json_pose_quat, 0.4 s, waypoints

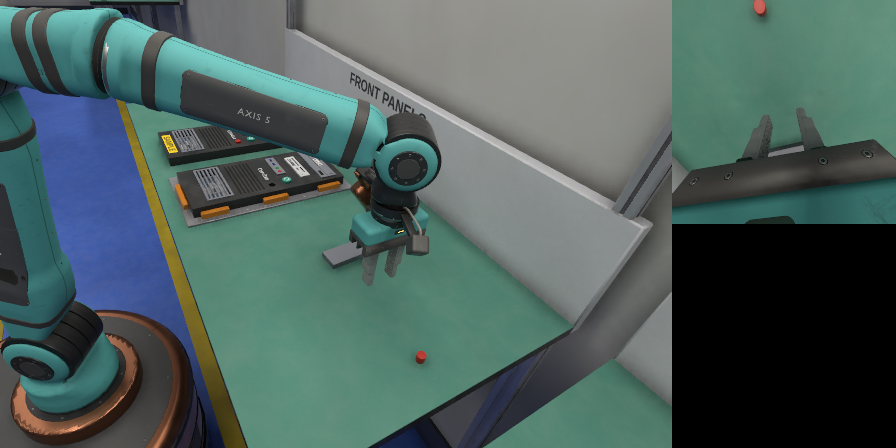R 552 -419 73, 0 1 -100, -99 14 0, 35. Camera 183 -726 525, 52 60 -61, 80 -60 8
{"arm": {"position": [0.552, -0.419, 0.073], "rotation": [0.004, -0.656, 0.755, 0.003], "gripper": 0.035}}

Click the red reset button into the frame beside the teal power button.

{"arm": {"position": [0.536, -0.535, 0.056], "rotation": [0.000, -0.656, 0.755, 0.001]}}
